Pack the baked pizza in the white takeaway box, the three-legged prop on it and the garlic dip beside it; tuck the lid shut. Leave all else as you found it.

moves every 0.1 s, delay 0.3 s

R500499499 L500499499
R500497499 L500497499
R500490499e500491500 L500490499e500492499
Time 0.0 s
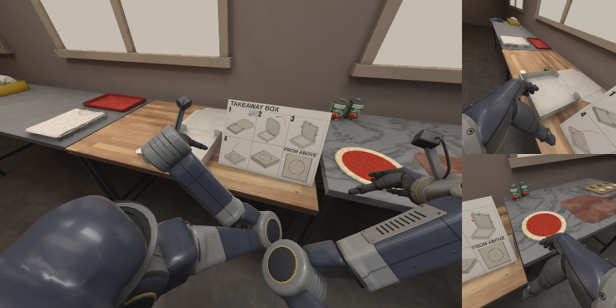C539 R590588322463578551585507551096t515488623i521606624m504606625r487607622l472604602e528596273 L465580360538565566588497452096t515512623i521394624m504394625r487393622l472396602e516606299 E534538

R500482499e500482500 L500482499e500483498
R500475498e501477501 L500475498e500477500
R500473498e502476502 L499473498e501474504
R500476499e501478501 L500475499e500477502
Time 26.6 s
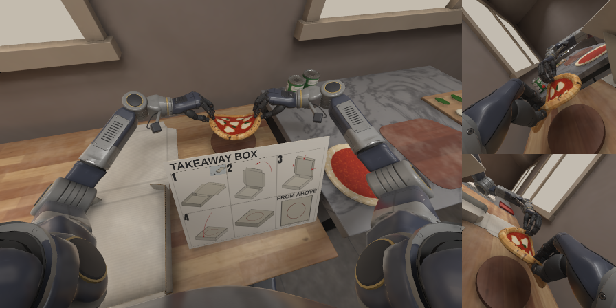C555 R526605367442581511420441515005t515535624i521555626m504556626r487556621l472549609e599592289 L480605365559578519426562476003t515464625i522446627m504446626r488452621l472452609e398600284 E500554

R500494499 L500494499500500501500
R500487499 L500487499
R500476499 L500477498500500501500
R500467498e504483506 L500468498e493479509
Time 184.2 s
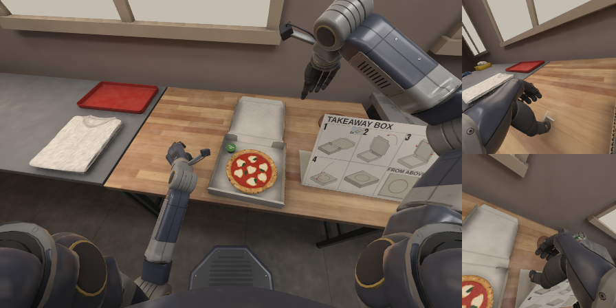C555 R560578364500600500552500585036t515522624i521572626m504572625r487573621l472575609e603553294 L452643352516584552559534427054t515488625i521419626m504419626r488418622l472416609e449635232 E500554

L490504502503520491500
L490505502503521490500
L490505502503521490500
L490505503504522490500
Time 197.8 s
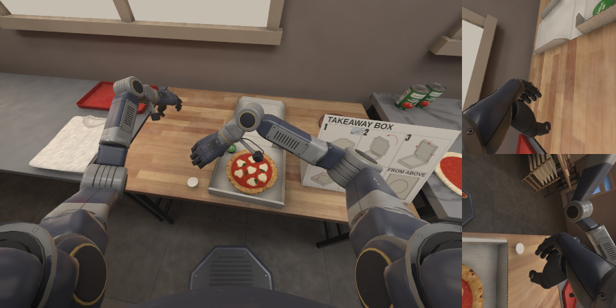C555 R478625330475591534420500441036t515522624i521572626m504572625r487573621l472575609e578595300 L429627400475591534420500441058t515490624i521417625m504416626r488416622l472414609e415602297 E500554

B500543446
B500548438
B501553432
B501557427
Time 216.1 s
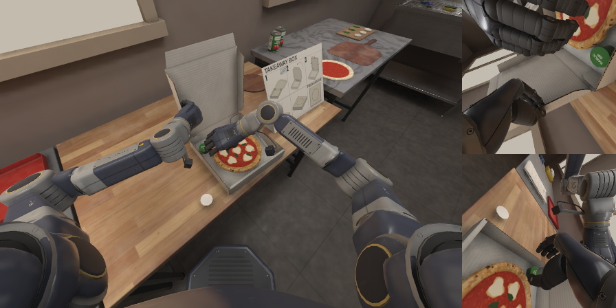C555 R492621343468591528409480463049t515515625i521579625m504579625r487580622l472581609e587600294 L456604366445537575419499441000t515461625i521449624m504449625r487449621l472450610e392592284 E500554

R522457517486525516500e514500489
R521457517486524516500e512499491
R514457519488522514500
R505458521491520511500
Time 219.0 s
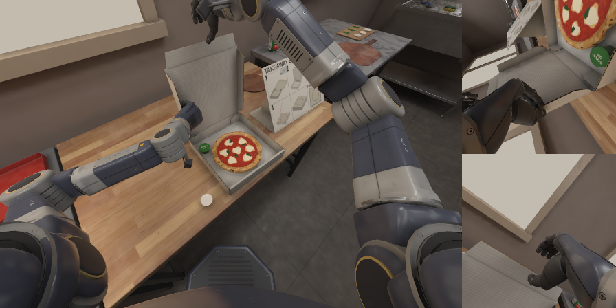C555 R479550394465581547451442565049t515515625i521579625m504579625r487580622l472581609e569558314 L456604366445537575419499441000t515461625i521448624m505449625r487449621l472450610e392592284 E500554

R501511498e502509499
R501506498e499507500
Re499503500
R500500499
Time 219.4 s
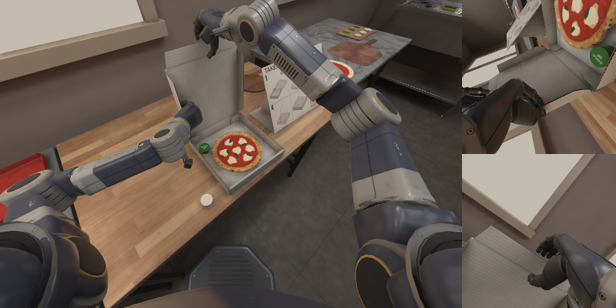C555 R479559395465581547451442565049t515515625i521579625m504579625r487580622l472581609e570563313 L456604366445537575419499441000t515461625i521448624m505449625r487449621l472450610e392592283 E500554

hold
hold
Rt500506500i500496500m500496500r500495500l500497500
Ri500495500m500495500l500496500 Li499505499m500506498r501504498l501503498
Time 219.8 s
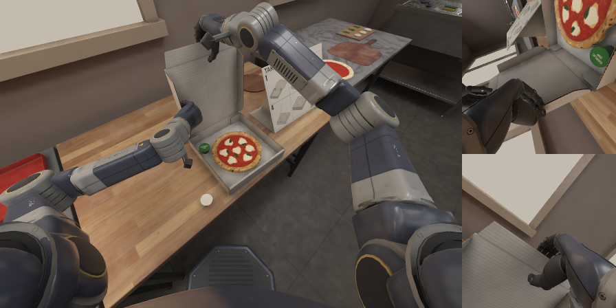C555 R479560395465581547451442565049t515515625i521579625m504579625r487580622l472581609e570563313 L456604366445537575419499441000t515461625i521448624m505449625r487449621l472450610e392592284 E500554

Rt500506500i500495500m500495500r500494500l500496500
Rt500505500i500495500m500495500r500494500l500496500 Lt508468484
Rt500505500i500495500m500495500r500494500l500496500 Li500505497
Rt500505500i500495500m500495500r500494500l500496500
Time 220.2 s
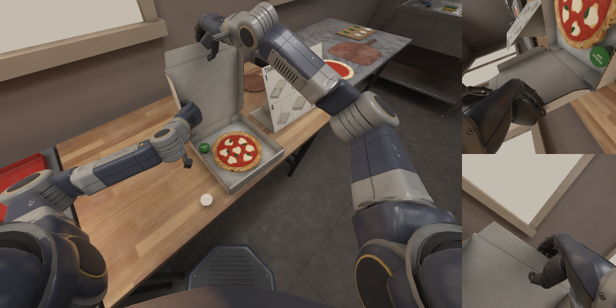C555 R479560395465581547451442565039t515520625i521575625m504574625r487575622l472578609e570563313 L456604366445537575419499441000t515461625i521448625m504449625r487449621l473450609e392592284 E500554

Rt500505500i500495500m500495500r500494500l500496500 Li500505498
Rt500505500i500495500m500495500r500494500l500495500
Rt500505500i500495500m500495500r500494499l500501500
Rt500505500i500495500m500495500r500494499l500502500
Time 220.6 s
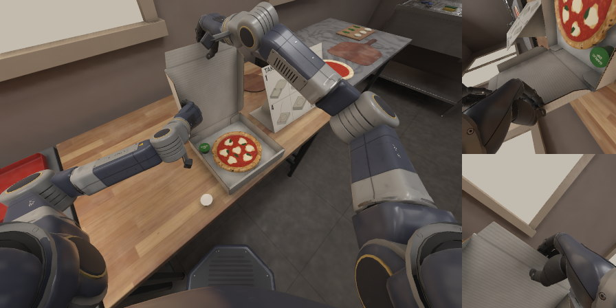C555 R479560395465581547451442565027t515526625i521568625m504568625r487567622l472573609e570563313 L456604366445537575419499441000t515461624i521448624m504449625r487449621l473450609e392592284 E500554

Rt500505500i500495500m500495500r500499500
Rt500505500i500495500m500495500
Rt500505500i500499500m500495500
Rt499506500m500494500
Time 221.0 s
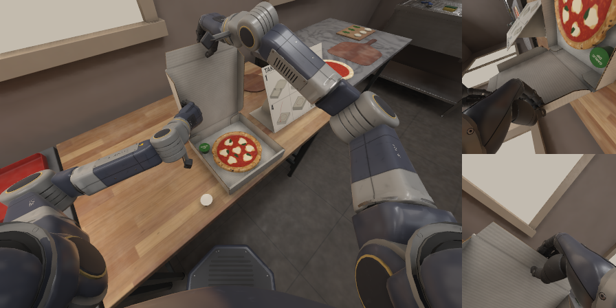C555 R479560395465581547451442565014t515532625i521562626m504561625r487562622l472573609e570563313 L456604366445537575419499441000t515461624i521448625m504449625r487449621l473450609e392592284 E500554

Rt499506500m500499500
Rt500506499
Rt501506497i500495499m501496498r500498499 Lm500506497r501503499l499503499
Rt502516492i500489496m501491496r500497499l500499500
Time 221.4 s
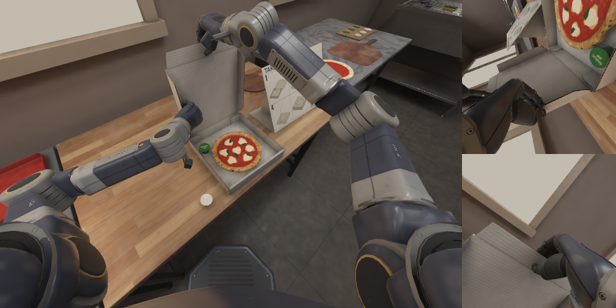C555 R479560395465581547451442565006t515539625i521562626m503558626r487563622l472573609e570563313 L456604366445537575419499441000t515461624i521448625m504449625r487449621l473450609e392592284 E500554

Rt503526487i499483494m501488495r500496499
Rt503527487
Rr501497499l501498500
Rm500490495r501497499
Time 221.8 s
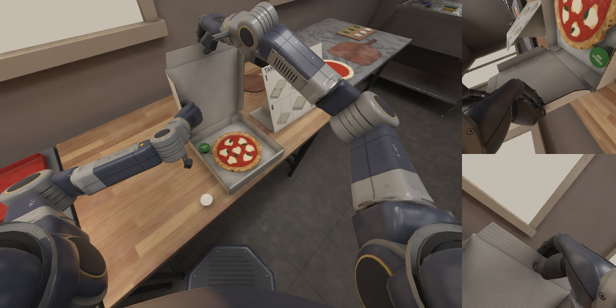C555 R479560395466582546451442565000t515542623i521557624m504556626r487561621l472573609e570563313 L456604366445537575419499441000t515461624i521448625m504449625r488449621l472450609e392592284 E500554

hold
Rm501489495l500499500
hold
R501499498
R503500496501500501500r500497499l500498500
R505501494503500503500
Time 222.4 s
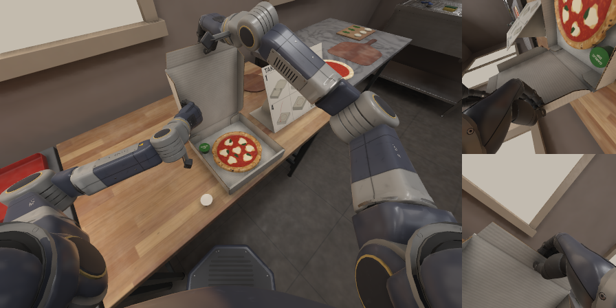C555 R479560395466582546451442565000t515543623i520557624m504556626r488560621l473571610e570563313 L456604366445537575419499441000t515461624i521448625m504449625r488449621l472450609e392591284 E500554

R506503492508501507500
R506505491513501510500l500498499
R506506492517500513500
R504507493519499515500
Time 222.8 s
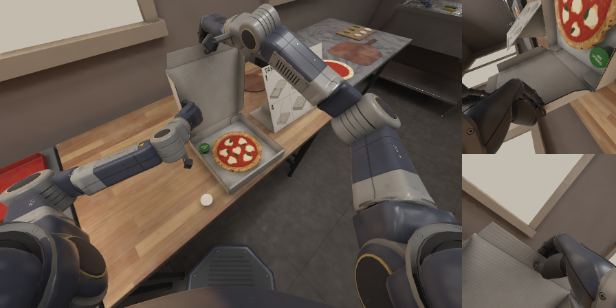C555 R480560393463579549453439563000t515543623i520557625m504556626r488560621l473569610e574568312 L456604366445537575419499441000t515461624i521448625m504449625r488449621l473450609e392592284 E500554

R503508494520500515500
R503508494520500516500
R502509495520500516500
R502509495520500516500
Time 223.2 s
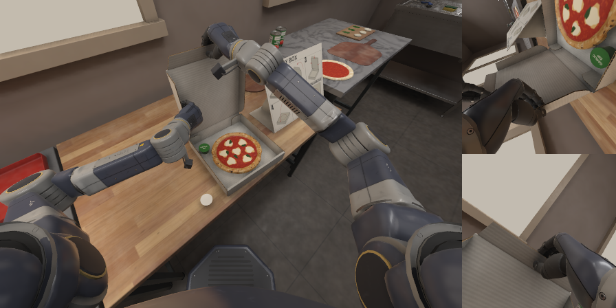C555 R482561391450555567467417544000t515543623i520558625m504556626r488560621l473567609e574592305 L456604366445537575419499441000t516461625i521448625m504449625r488449621l473450609e392592284 E500554

R502510496521500515500
R501511497521500515500
R501512498520500516500
R501512498520500516500t504524488m500489494r500497499
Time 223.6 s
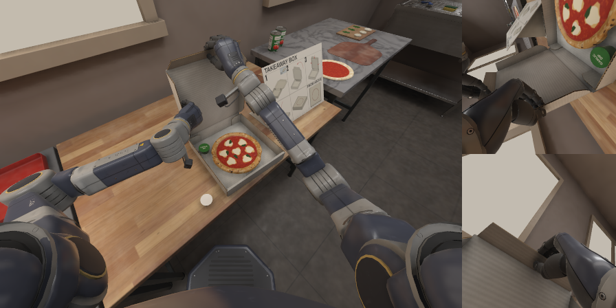C555 R483563390441521578487402517000t515543623i520557625m504556626r488560621l473567609e559615292 L456604366445537575419499441000t516461625i521448625m504449625r488449621l473450609e392592284 E500554

R500512499519500516500
R500512500518500515500
R500514500514500512500
R500515500509500508500
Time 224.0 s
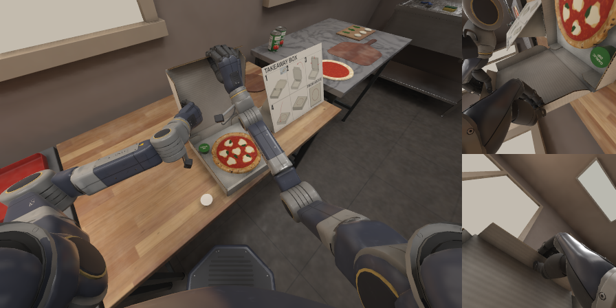C555 R483565390441484579509401486000t515543623i520557625m504556626r488559621l473567609e546618289 L456604366445537575419499441000t516461624i521448625m504449625r488449621l473450609e392592284 E500554

R500516499505500505500
R501516499502500502500t503521490m502487494r501496498
R501510500499500500500
R500503500496500498500
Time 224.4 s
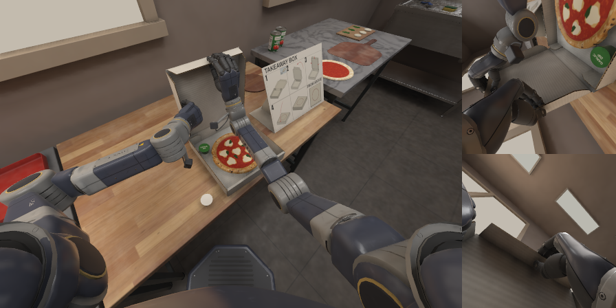C555 R483569389445460573524408468000t515545623i520557625m503557626r487559621l473567609e539612294 L456604366445537575419499441000t516461624i521448625m504449625r488449621l473450609e392592284 E500554

R500495499492500494500
R501489499487500491500 Lt507468484r500503499l498503499
R501486498484500488500m500487493r500498499
R501486497481500486500
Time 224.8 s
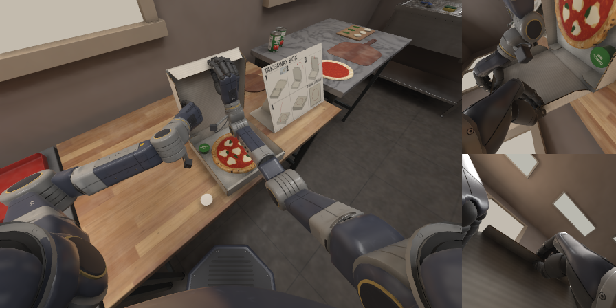C555 R483570390445462574523408469000t516545623i520557625m505557626r488558620l473567609e541614293 L456604366445537575419499441000t516461624i521448625m504449625r488449621l473450609e392592284 E500554

R501487498480500486500
R501489498482500487500
R501491499486500490500
R501494499491501493500
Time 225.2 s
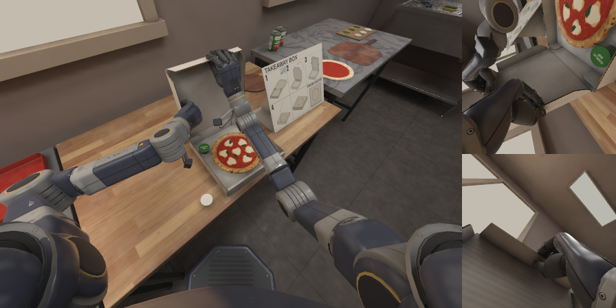C555 R483566390440492580504400494000t516545623i520557625m505557626r488559620l473567609e550619288 L456604366445537575419499441000t515461624i521448625m504449625r487449622l472450609e392591284 E500554

R501496498495501497500
hold
hold
hold
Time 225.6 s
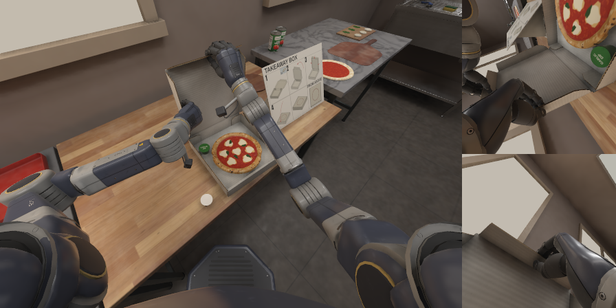C555 R483564390441516579490401512000t516545623i520557625m505556626r488559620l473567609e558616291 L456604366445537575419499441000t515461624i521448625m504449625r487449622l472450609e392592284 E500554

R501499499
hold
R502499499
hold
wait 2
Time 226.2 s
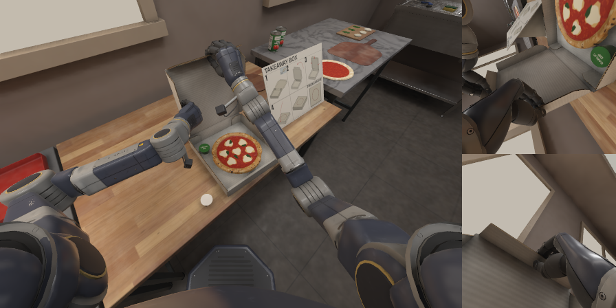C555 R483564390441516579490401513000t516545623i520557625m505557626r488559620l473567609e558616291 L456604366445537575419499441000t515461624i521448625m504449625r487449622l472450609e392592284 E500554

Rt501510496i500493498m500493497r500499500
Rt499500500i500499500m500499500r500499500
R501498499500500500500t500499500i500501500m500501500r500501500l500502500
R501499499t500498500i500503500m500503500r500503500l500503500
Rt500497499i500504499m500504499r500504500l500505500
Rt500490500i500508500m500508499r500508500l500508500
Rt499481501i500515500m500512499r500510500l500514501
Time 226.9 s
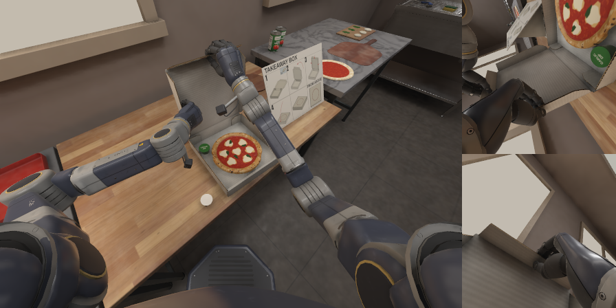C555 R483564390441516579490401513001t516542624i520559625m505558626r488560621l473568609e558615291 L456604366445537575419499441000t515461624i521448625m504449625r487449622l472450609e392592284 E500554

Ri500512501m500510500r500511501l500509501
Rt500490501i500505500r500505501l500502500
Rt500496500i500499500l500497500
Rt500498500l499495500
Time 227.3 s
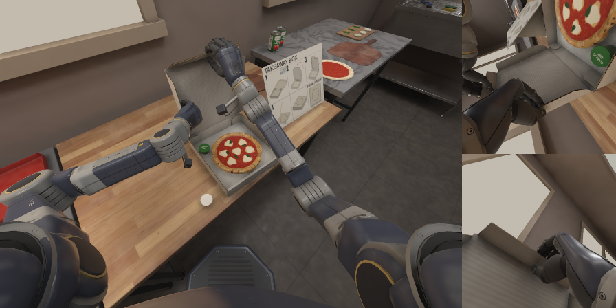C555 R483564390441516579490401513027t515528624i521571625m505569625r488570621l473581610e558616291 L456604366445537575419499441000t515461624i521448625m504449625r487449622l472450609e392592284 E500554

Rl500495500
hold
Rm499500500
hold
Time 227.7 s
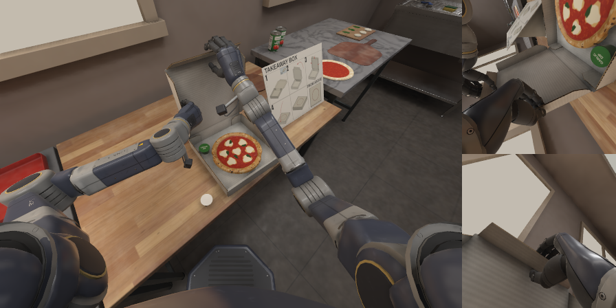C555 R483564390441516579490401513035t515522624i521572625m505572625r488573622l472578610e558616291 L456604366445537575419499441000t515461624i521448625m504449625r487449622l472450609e392592284 E500554

hold
R503498495t500491500i500509500m500509500r500508500l500507500
R506496491499500499500t500487500i500513500m500513500r500512500l500512500
R510495485497501498500r500511500
R514495478496501496500t500494500
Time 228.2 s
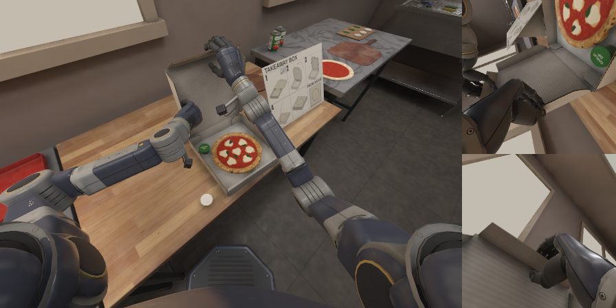C555 R483564389441516579490401513040t515519624i521574625m504574626r488575622l473578610e559616291 L456604366445537575419499441000t515461624i521448625m504449625r487449622l472450609e392592284 E500554

R516499470493501493500l500501500
R517505463490500491500
R515515458487498488500
R513524456484497485500
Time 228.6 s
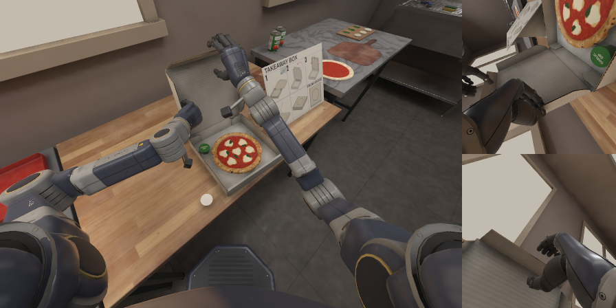C555 R489563380444526579484403520062t515508624i521585625m504585625r488586622l473588609e569616288 L456604366445537575419499441000t515461624i521448625m504449625r487449622l472450609e392592284 E500554

R512529455482497483500
R512531453482496482500
R512532453481496482500
R511532454481496482500
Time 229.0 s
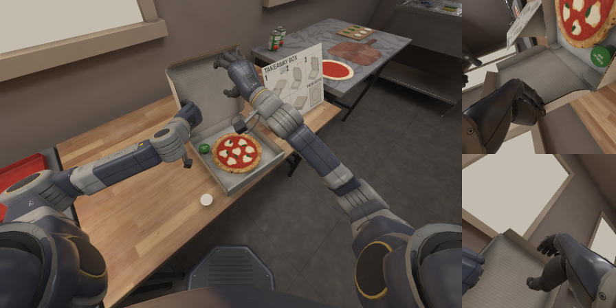C555 R495573361450553568465415540062t515508624i521585625m504585625r488586622l473588609e590607285 L456604366445537575419499441000t515461624i521448625m504449625r487449622l472450609e392592284 E500554

R510532454482496482500
R510531454482496482500
R508531456482496483500e510472507
R505531459483497484500e503477511
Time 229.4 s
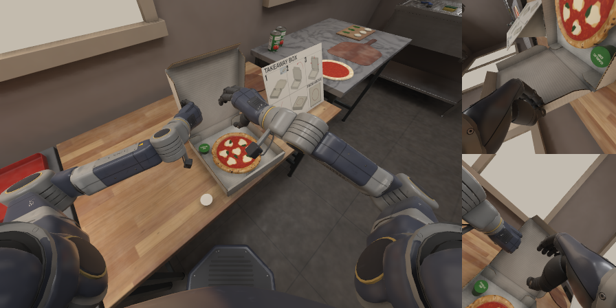C555 R500589341464580548444441557062t515508624i521585625m504585625r488586622l473588609e603595283 L456604366445537575419499441000t515461624i521448625m504449625r487449622l472450609e392592284 E500554

R498530463486498487500e494487515
R490529468489499490500e485496519
R483528473491499492500e478502522
R479528476492500494500e473507522 Lt506468484m501507497r501504498l500504499
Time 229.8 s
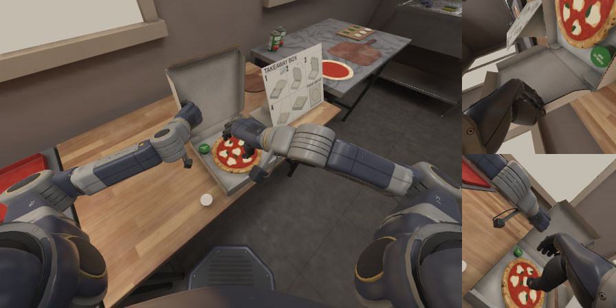C555 R503603322482595525431470566062t515508624i521585625m504585625r488586622l473588609e604587286 L456604366445537575419499441000t515461624i521448625m504449625r487449622l472450609e392592284 E500554

R477528477493501495500e470510521
R476528478494501496500
R476528478494501496500
R477527478494500496500
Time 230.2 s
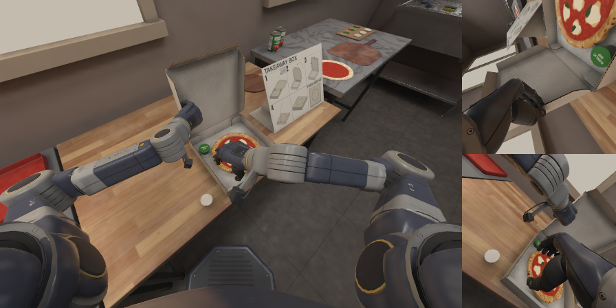C555 R495616311492599513429485569062t515508624i521585625m504585625r488586622l473588609e593590295 L456604366445537575419499441000t515461624i521448625m504449625r487449621l472450609e392592284 E500554

R480524480494500496500
R484520483495501497500
R489514488497500498500e484505504
R493508493e491501503
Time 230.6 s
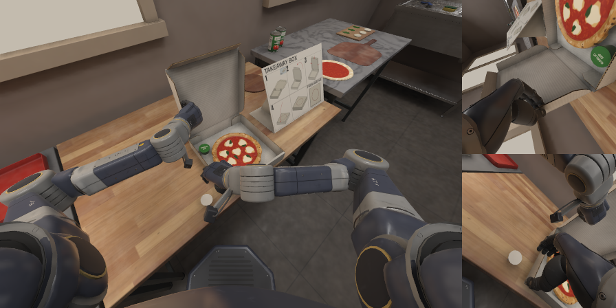C555 R485628302498600503429496570062t515508624i521585625m504585625r488586622l473588609e579596301 L456604366445537575419499441000t515461624i521448625m504449625r488449621l472450609e392592284 E500554

R497503497499500500500
hold
hold
R497504500
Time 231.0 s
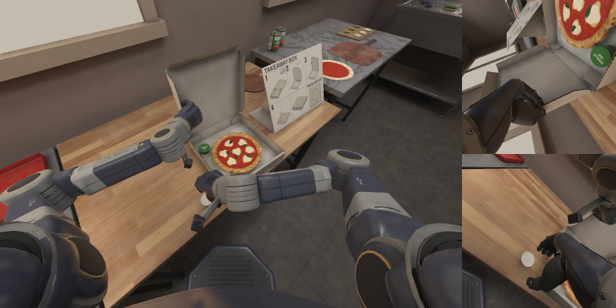C555 R481632298500600500429500570062t515508624i521585625m504585625r488586622l473588609e574597302 L456604366445537575419499441000t515461624i521448625m504449625r488449621l472450609e392592284 E500554

R493510501
R490517503
R489520503
R492519502
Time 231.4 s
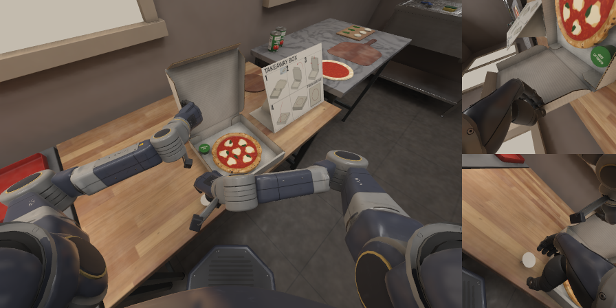C555 R480635299500600500429500570062t515508624i521585625m504585625r488586622l473588609e573598302 L456604366445537575419499441000t515461624i521448625m504449625r488449621l472450609e392592284 E500554

R496516500
R500512499e502502498
R501508499
R501504500
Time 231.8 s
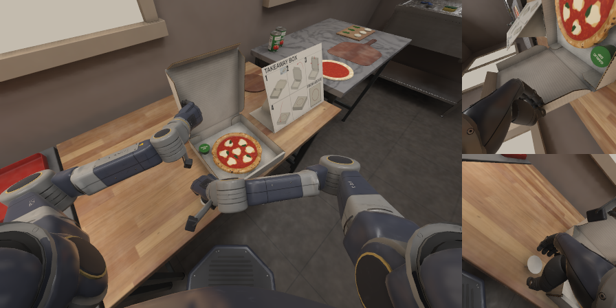C555 R476643300500600500429500570062t515508624i521585625m504585625r488586622l473588609e571602300 L456604366445537575419499441000t515461624i521448625m504449625r488449621l472450609e392592284 E500554

R500501499
hold
hold
hold
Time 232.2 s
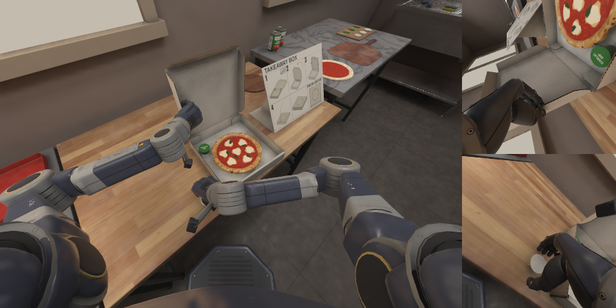C555 R476645300500600500429500570062t515508624i521585625m504585625r488586622l473588609e572602300 L456604366445537575419499441000t515461624i521448625m504449625r488449621l472450609e392592284 E500554

hold
hold
R500500499 Lt507468484m500508496r500503499l501504498
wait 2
Lm502506497
hold
Rt500509500i500491500m500492500r500492500l500493500
Rt500513500i500488500m500488500r500488500l500489500 Lm500508496r501504499
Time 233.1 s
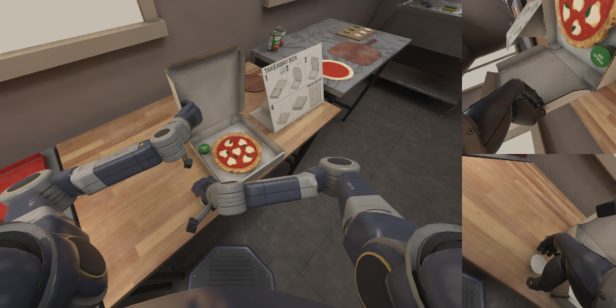C555 R476645300500600500429500570062t515508624i521585625m504585625r488586622l473588609e572602300 L456604366445537575419499441000t515461624i521448625m503449625r487449622l472450609e392592284 E500554

Rt500512500i500488500m500488500r500488500l500490499
Rt500501500i500499500m500499500l499494499
Rt500502500i500499500m500500499r500495500l499495500 Lm501507497r501504498
Rt500504499m500499499r500496500l500496500
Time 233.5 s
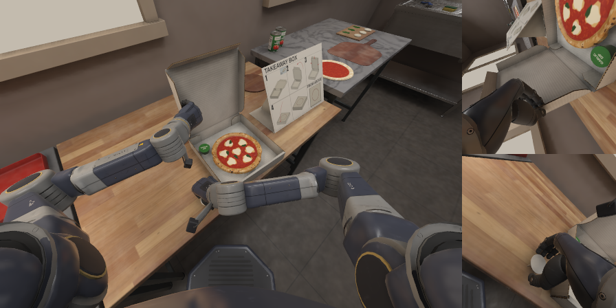C555 R476645300500600500429500570040t515519624i521574625m504574626r488575622l473577609e572602300 L456604366445537575419499441000t515461624i521448625m503449625r487449622l472450609e392592284 E500554

Ri500497500r500499500l500499500
Rm500497500r500498500l500498500
Rl500498500
Rt500503500r500498500
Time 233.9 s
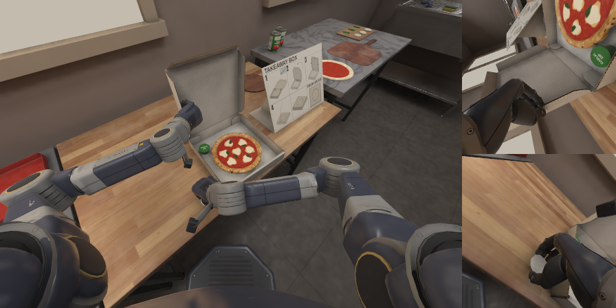C555 R476645300500600500429500570039t515520624i521573625m504575625r488570622l473572609e572602300 L456604366445537575419499441000t515461624i521448625m503449625r488449622l472450609e392592284 E500554

Rt500504500i500498500l500498500
R500498499r500499500
R500496499
R501491499i500498499m501497499r500499500
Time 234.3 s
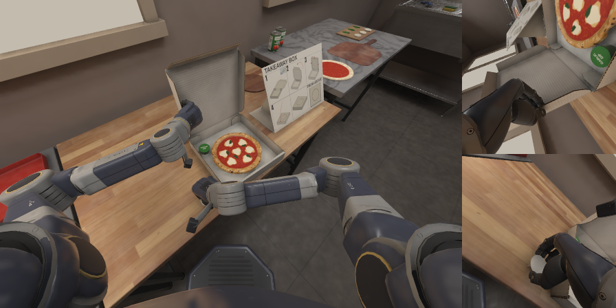C555 R476645300500600500429500570038t515520624i521572626m503574625r488568622l473570609e572602300 L456604366445537575419499441000t515461624i521448625m503449625r488449622l472450609e392591284 E500554

R502485499
R504479498
R508475497
R513474499e508488504
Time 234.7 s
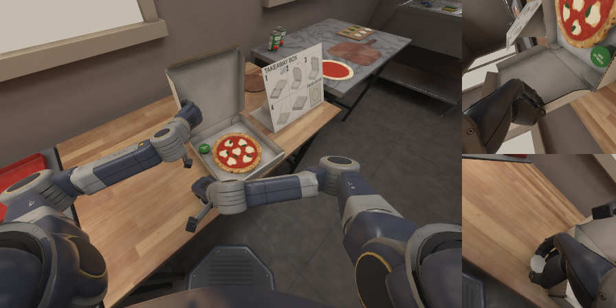C555 R476642300500600500429500570038t515520624i521572625m504574625r488567622l472569609e571601301 L456604366445537575419499441000t515461624i521448625m503449625r488449622l472450609e392591284 E500554

R517477505e515486503
R521482514
R526488524
R527493532
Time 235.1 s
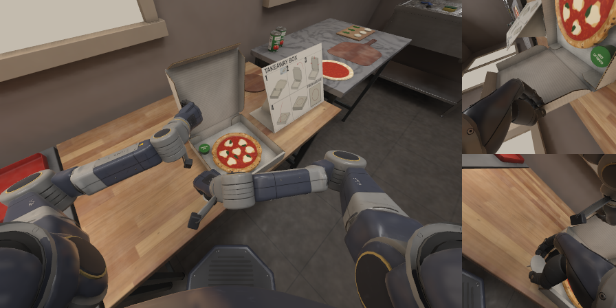C555 R481631301500600500429500570038t515520624i521572625m504574625r488567622l472569609e575596302 L456604366445537575419499441000t515461624i521448625m503449625r488449622l472450609e392592284 E500554

R527496536
R524497539500501500500e526489489
R519499542500502500500e517489493
R514501544501503500500e509492497
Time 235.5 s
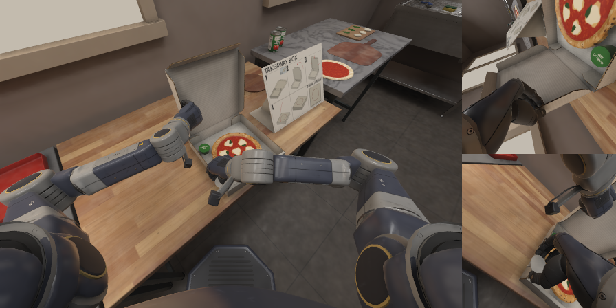C555 R493627314500600500429500570038t515520624i521572625m504574625r488567622l472569609e589593297 L456604366445537575419499441000t515461624i521448625m503449625r488449622l472450609e392591284 E500554

R511502544501503500500e503494501
R510502545500503500500e499495504
R510501545500504500500e496495506
R509503541501503500500e495497505
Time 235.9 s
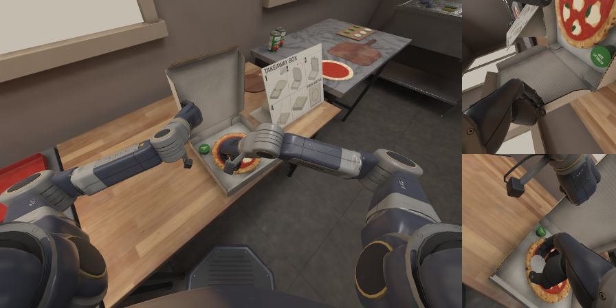C555 R500628333500600500432500573038t515520624i521572625m504574625r488567622l472569609e594589296 L456604366445537575419499441000t515461624i521448625m503449625r488449622l472450609e392592284 E500554

R508506534501502500500e494499504
R506511526501502500500e494502503
R504515517
R504517510
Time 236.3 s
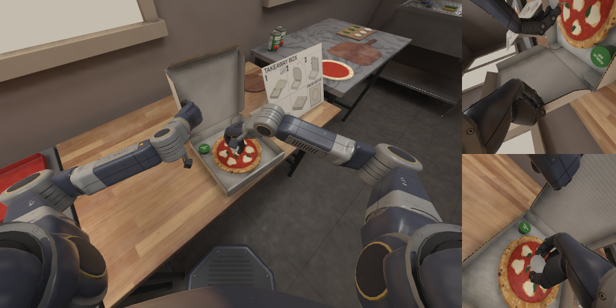C555 R504631352500600500435500576038t515520624i521572625m504574625r488567622l472569609e592587298 L456604366445537575419499441000t515461624i521448625m503449625r488449622l472450609e392592284 E500554

R503517506
R502514504
R502508503
R501504501
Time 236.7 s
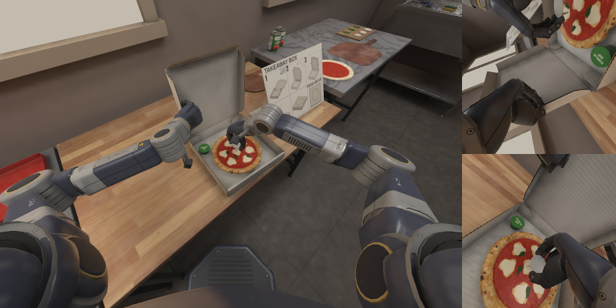C555 R505637357500600500435500576038t515520624i521572625m504574625r488567622l472569609e590590297 L456604366445537575419499441000t515461624i521448625m503449625r488449622l472450609e392592284 E500554

hold
hold
hold
R500501499
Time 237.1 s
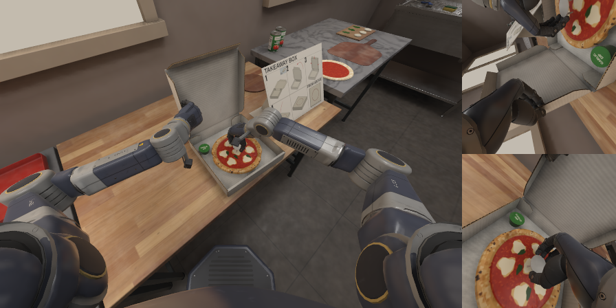C555 R506640358500600500436500576038t515520624i521572625m504574625r488567622l472569609e590591297 L456604366445537575419499441000t515461624i521448625m503449625r488449622l472450609e392592284 E500554

R500503499t501505499m499497500
R501505499
R501505499
R500504499 Lm502508496r500503499l500504499
R500502499
